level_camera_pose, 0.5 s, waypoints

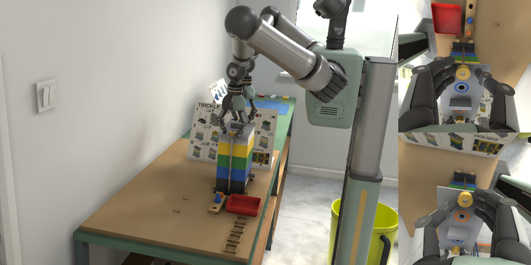R 207 446 1709, 0 100 1, 100 0 -4, 37, tips 0 -27 144, 23 27 147, 0 27 147, -23 26 146. L 146 448 1506, -1 100 1, -96 -1 28, 37, tips 0 28 145, 23 -26 147, 0 -27 147, -23 -26 147. Base. Camera 739, 1 29 96, 100 -4 0
R552612677500600501600500496037t500500500i500500500m500500500r500500500 L537612627499600501404499528037t500500500i500500500m500500500r500500500 B500500500

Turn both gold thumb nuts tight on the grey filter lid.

R553612677500600500556500583037 L538612626500600500428500430037r500501500
